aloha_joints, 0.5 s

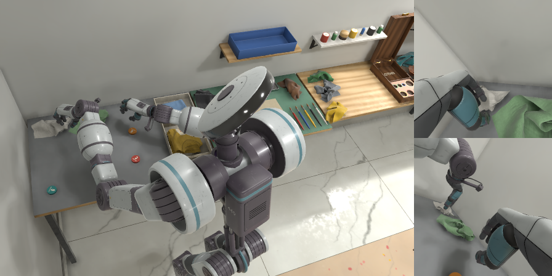R joints 47 27 -50 97 0 -38 44, 787 3 98, 48 19 -86, 80 32 51, 30, tips 21 33 153, 30 83 154, 6 83 154. L joints 52 12 -19 71 -16 -70 50, 908 281 72, 15 12 -98, -82 -55 -19, 28, tips 21 -34 153, 30 -83 154, 6 -81 155. Torso joints 524. Base. Camera -381 511 1531, 45 -42 -78, -58 -81 10
[0.905, 0.208, -0.329, 1.234, -0.273, -1.218, 0.874, 0.23, 0.021, -0.034, 0.153, 0.030, -0.083, 0.154, 0.006, -0.081, 0.155, 0.813, 0.468, -0.869, 1.685, -0.008, -0.665, 0.767, 0.25, 0.021, 0.033, 0.153, 0.030, 0.083, 0.154, 0.006, 0.083, 0.154, 0.524, 0.000, 0.000, 0.000]

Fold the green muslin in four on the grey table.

[0.871, 0.233, -0.459, 1.207, -0.506, -1.117, 1.157, 0.15, 0.022, -0.043, 0.151, 0.030, -0.079, 0.153, 0.006, -0.078, 0.153, 0.815, 0.469, -0.869, 1.686, -0.007, -0.666, 0.766, 0.25, 0.022, 0.033, 0.153, 0.030, 0.084, 0.154, 0.006, 0.083, 0.154, 0.523, 0.000, 0.000, 0.000]
